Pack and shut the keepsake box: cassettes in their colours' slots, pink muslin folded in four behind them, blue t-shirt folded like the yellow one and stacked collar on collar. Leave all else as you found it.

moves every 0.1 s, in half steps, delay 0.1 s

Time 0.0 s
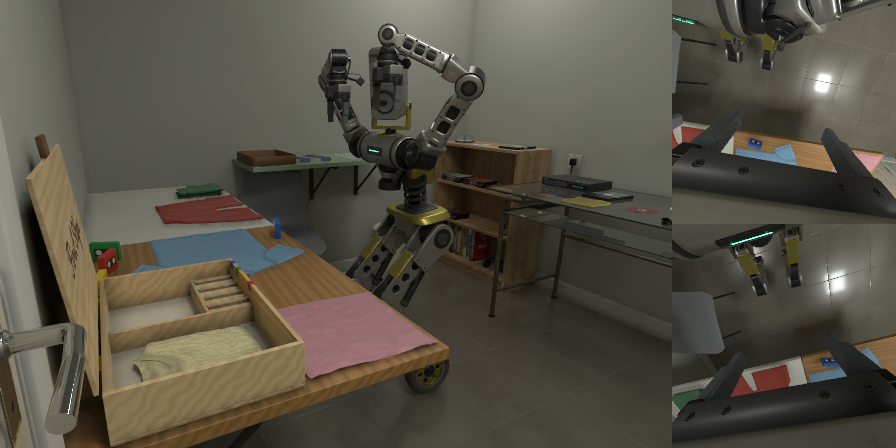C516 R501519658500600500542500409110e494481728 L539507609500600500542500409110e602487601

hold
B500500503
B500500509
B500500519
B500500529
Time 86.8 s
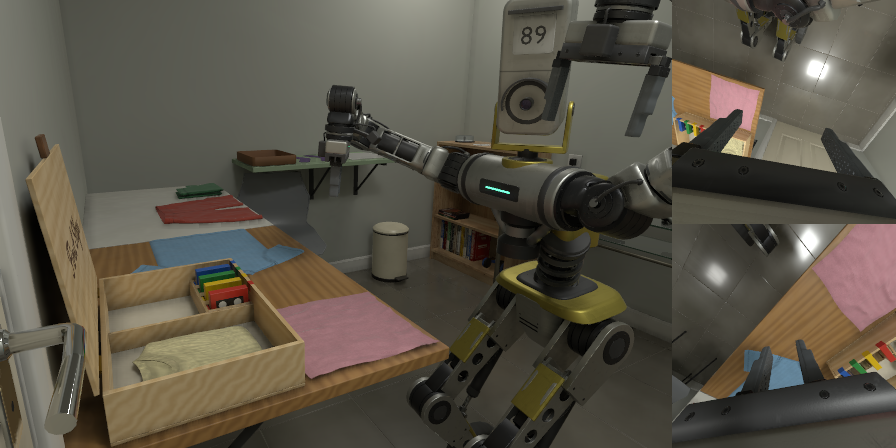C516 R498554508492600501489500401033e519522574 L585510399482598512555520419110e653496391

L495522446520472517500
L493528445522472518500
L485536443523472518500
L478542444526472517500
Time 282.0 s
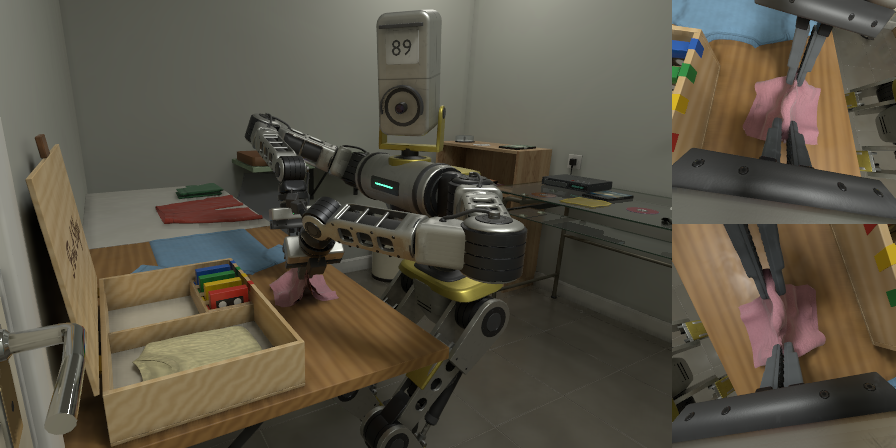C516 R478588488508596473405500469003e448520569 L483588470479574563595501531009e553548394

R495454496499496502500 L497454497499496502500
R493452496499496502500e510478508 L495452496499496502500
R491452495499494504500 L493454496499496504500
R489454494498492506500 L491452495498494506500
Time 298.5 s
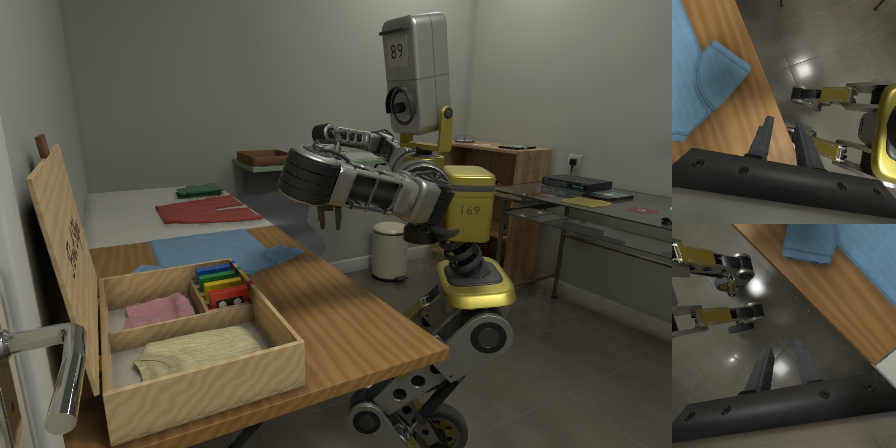C516 R498579599495597476402500520029e557538654 L498578528509591541598500480029e481529435

R500500500 B489501417
B489501417
B489500419
B489500421
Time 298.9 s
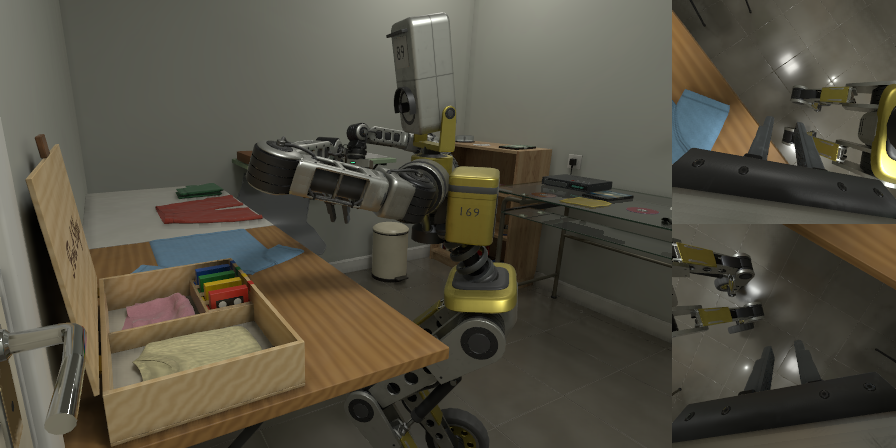C516 R523578612489597478410500544029e595538650 L506579544519591538590500455029e466529458

B489501422
B489501424
B490501428
B491501432
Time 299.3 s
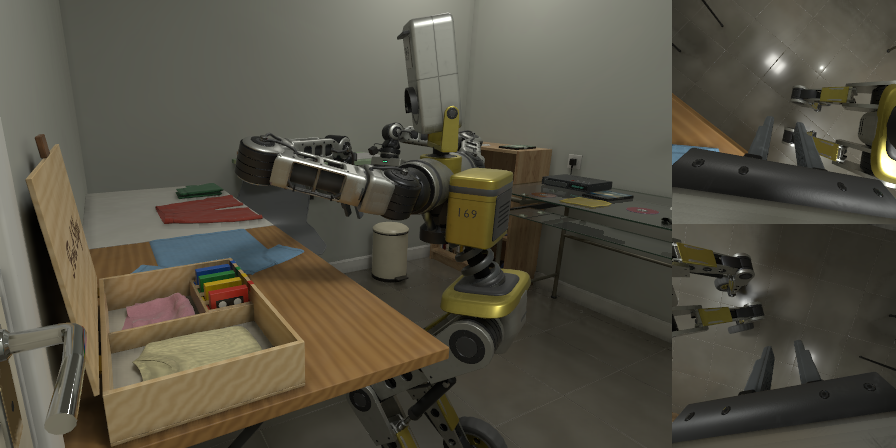C516 R550579618484597481423500564029e629538639 L517578556527591532577500436029e458529481

B492501436
B492500440
B492500445
B493500450
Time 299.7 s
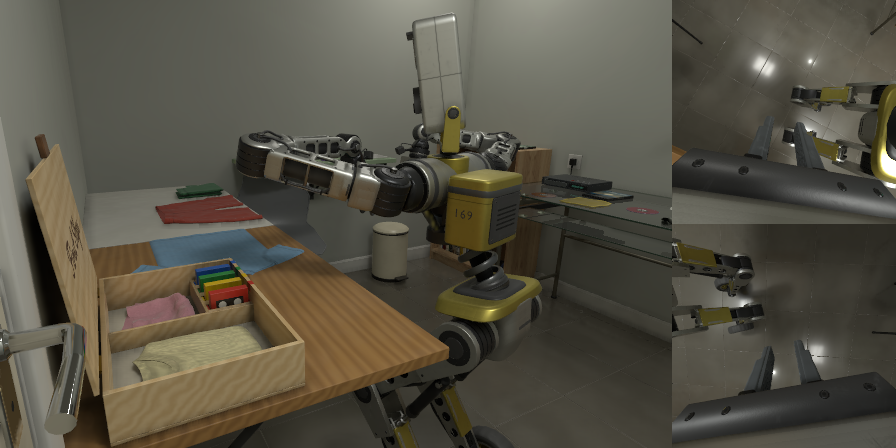C516 R571579618481597484436500577029e653538624 L528578563532591526563500423029e455529501

B494500456
B495500463
B496500469
R498500499 B497500475
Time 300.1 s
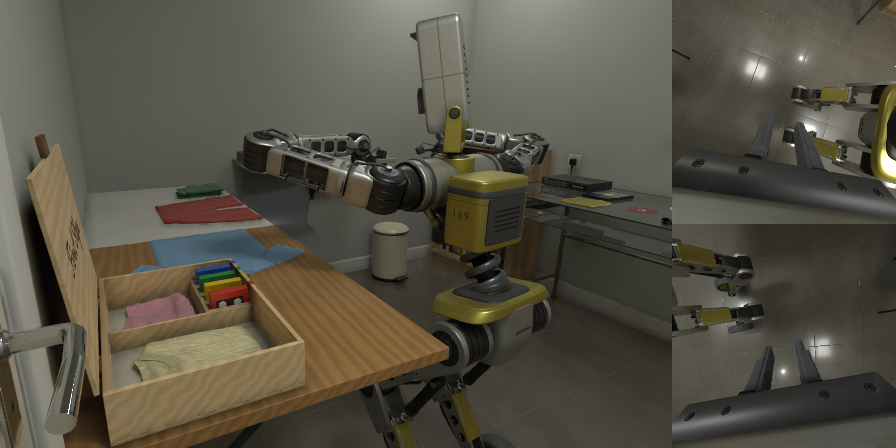C516 R584579617479597487445500584029e666538612 L534578567535591523554500416029e456529514

R497500501 B498500482
R497500501 L498500499 B498500489
B500500496
B506500500
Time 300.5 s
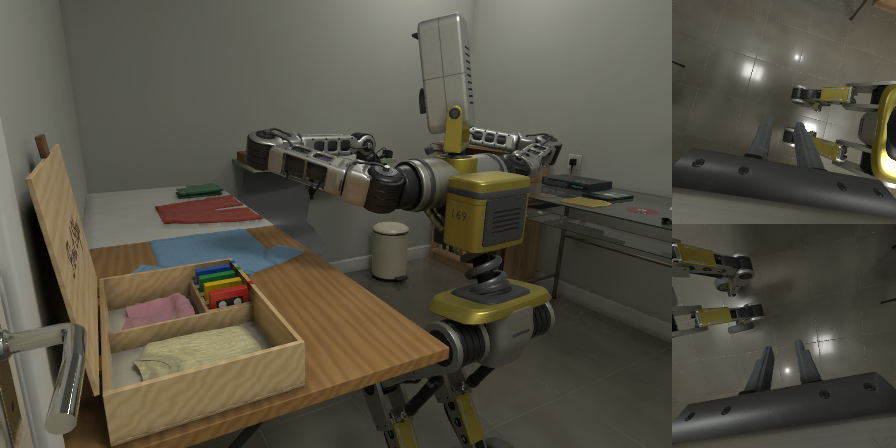C516 R589578616479597488449500586029e670538608 L537578568536591521550500414029e456529518

B518500501
B531500500
B542500499
B550500499
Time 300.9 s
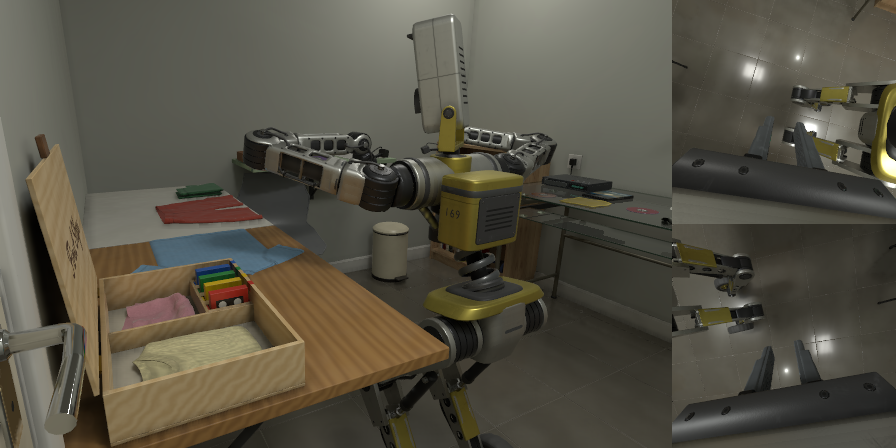C516 R584578624479597488449500586029e664538619 L532578576536591521550500414029e450529529

B557500499
B561500500
B562500500
B561500499
